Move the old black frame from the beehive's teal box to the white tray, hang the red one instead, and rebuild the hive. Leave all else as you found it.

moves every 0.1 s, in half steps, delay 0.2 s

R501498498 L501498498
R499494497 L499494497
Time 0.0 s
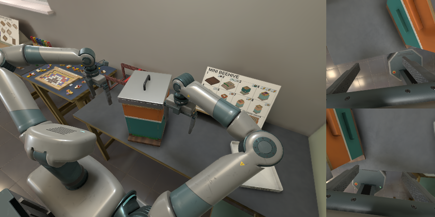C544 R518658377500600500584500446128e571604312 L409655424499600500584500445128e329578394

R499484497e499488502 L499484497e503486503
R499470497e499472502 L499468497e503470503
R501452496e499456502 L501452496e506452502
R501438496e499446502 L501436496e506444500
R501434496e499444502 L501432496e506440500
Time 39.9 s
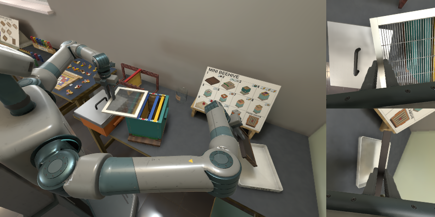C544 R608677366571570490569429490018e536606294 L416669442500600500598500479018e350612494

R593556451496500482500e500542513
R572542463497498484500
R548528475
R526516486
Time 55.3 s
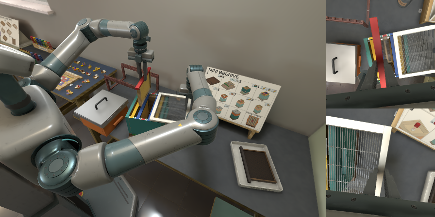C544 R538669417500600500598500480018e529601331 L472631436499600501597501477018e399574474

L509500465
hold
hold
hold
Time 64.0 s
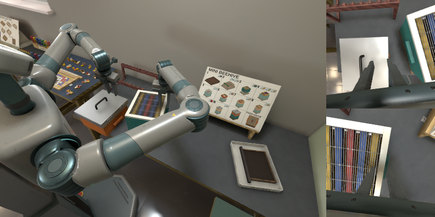C544 R501667425500600500598500480035e524598342 L419659443497598519593510464039e363586490

R500458496
hold
hold
hold
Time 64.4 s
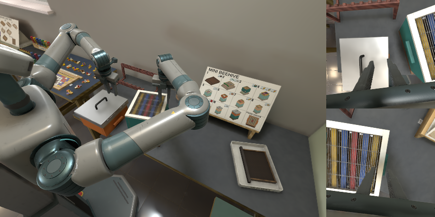C544 R501659425500600500598500480035e524594342 L419659443497598519593510464039e363586490

hold
B499500501
B494496508
B484490520
B472483536
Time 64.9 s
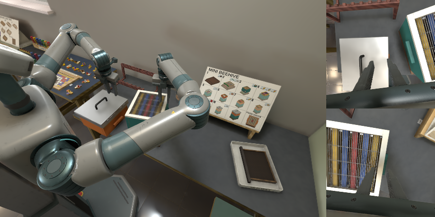C544 R501659425500600500598500480035e523594342 L419659443497598519593510464039e361586489

B461476549
B453470559
B448467566
B446465570
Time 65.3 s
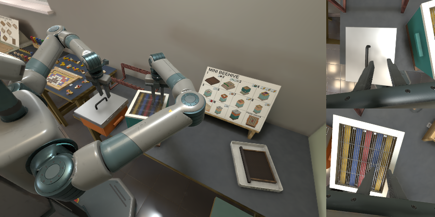C544 R485659424500600500600500491035e516594345 L402659433495598519596510475039e336585469

R504502501 B447465570
B450467566
B456471558
B464477548
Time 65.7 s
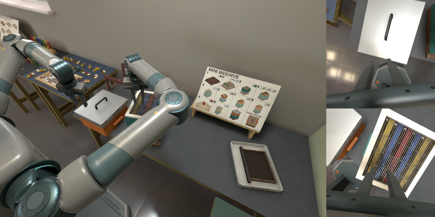C544 R457659418500600500599500511035e504594347 L374659410491598517599510495039e302586432

B474483535
B485491520
hold
hold
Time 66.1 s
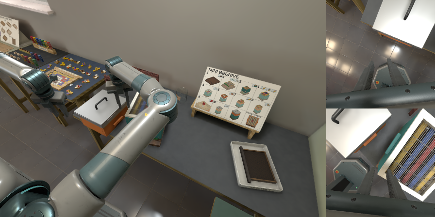C544 R441659411500600500597500524035e497594347 L360659392489598516599510508039e288586410

hold
hold
L499494491
hold
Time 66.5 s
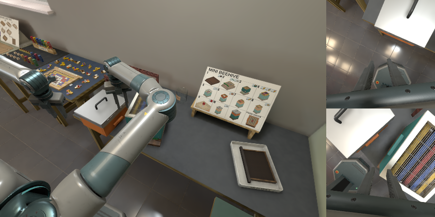C544 R441660412500600500597500524035e497594348 L360659394489598516599510508039e288586410

hold
hold
hold
hold
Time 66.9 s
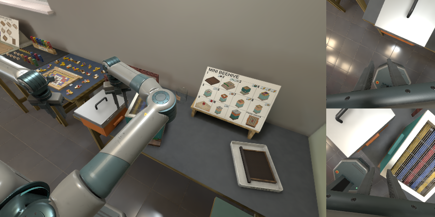C544 R441659411500600500597500524035e497594347 L359659392489598516599510508039e288586410

hold
R500498496503498499500 L498500506502504501500
L493506519503508499500
R499502497508494496500 L485514546507518498500
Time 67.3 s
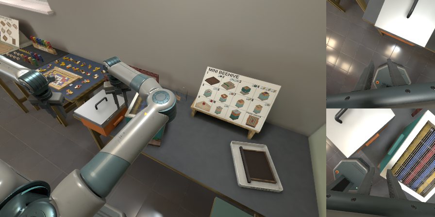C544 R441659411500600500597500524035e497594347 L359659393489598516599510508039e288586410

R498502499511490493500 L479522569510528497500
R496504500517486489500 L472530592511538498500
R494504500521482489500 L467534607514544497500
R492506499525480486500 L465536617516548497500
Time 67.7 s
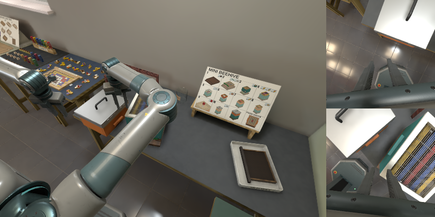C544 R441660411502600504596497528035e498594347 L357661400492598520600509498039e280590408

R492506499526478486500 L464538621518548498500
R492506499529478485500 L464538621520550497500e421542460
R494506500529476485503 L464538619520550497500
R494506500529476485500 L466538613522550498500
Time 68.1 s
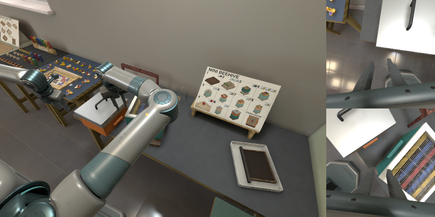C544 R439661412508598517592486537035e499593345 L352667418499596528596508475039e267599403

R492504499527476484500 L471538607523548500500
R492504499526478486500 L474538599525548501500
R492502499526478486500 L478538592527546502500
R492504499527478484500 L483538581531546503500
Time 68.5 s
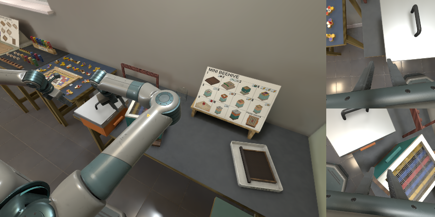C544 R438662412513593534585472545038e501593344 L347674436509593537587511451039e257604397

R492504499527476484500 L487538570533544504500
R490504498529476485500e506506496 L491536559535542504500
R490504498529476485500 L495536547536540507500
R490506498527478484500 L500534534538536508500
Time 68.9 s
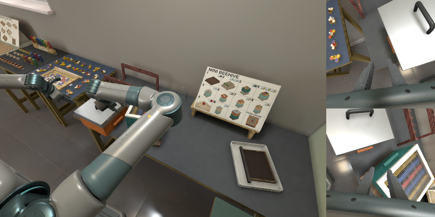C544 R437663413515586548576458549038e502594343 L344680449517586547572521434039e251609393

R490508498527478484500 L504532525540534506500
R489512500528478483500 L508532514542532507500
R487518500528478483500 L511530506542532507500
R487522501529480481500 L515528501542532507500
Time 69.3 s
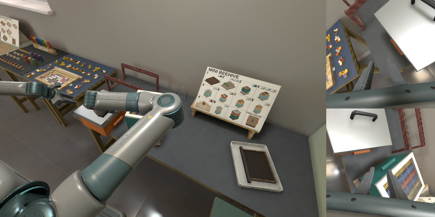C544 R435664413516576563566445551038e503596343 L343686455525576560557538427039e248614390

R485526501529482481500 L513526500544530508500
R485532501529482481500 L513526499544530508500
R485536501529482479500e487550519 L513524499544530508500
R485542501529484479500e479556522 L514524497544530508500
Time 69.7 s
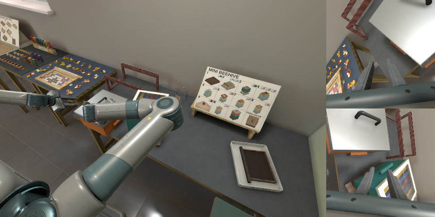C544 R433668414515564575554431548038e502602345 L345691456532563571543557430039e246620388

R485546501529484479500e474560524 L514522497544530508500e498534493
R482552502530486477500 L515524495544530508500
R484554503530486477500 L515522495544530508500
R482562502528488476500 L515526493544530508500
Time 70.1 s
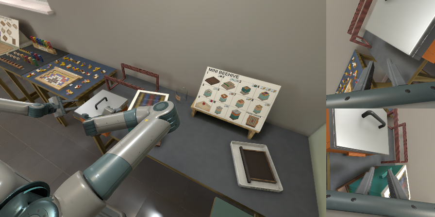C544 R431675414515550585542419541038e499611348 L347695456542547578530574439039e245626386

R482564502528488476500 L515526493544530508500
R480568501529490474500e468604512 L515524493544530508500
R480572501531490475500e474628495 L514524490544530508500
R480578503531492475500e481648478 L516526491542530507500
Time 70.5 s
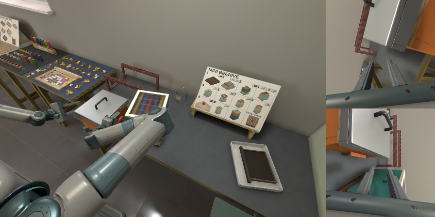C544 R428684415514535593528409530038e493624351 L349699456552531579518587454039e245632385

R480580501531492475500e484654464 L517526489542530507500
R482580502529492474500e483650453 L517528489544530508500
R483578500528492476500e483640447 L515530488544530508500
R485568501523494479500e483622447 L516528487540528508500
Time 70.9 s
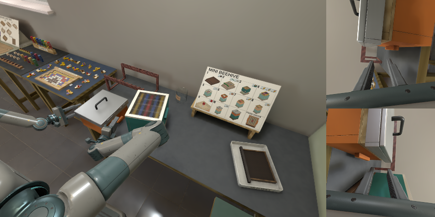C544 R425696416514518598515402516038e490647347 L351703455564515576508596473039e247639385

R485558499520494482500e484600451 L514526486536526507500
R490542498516496487500e487574461 L511520487528520506500
R494528498e492552469 L508514490519514505500
R496514499506498496500e494532481 L505506493512508502500
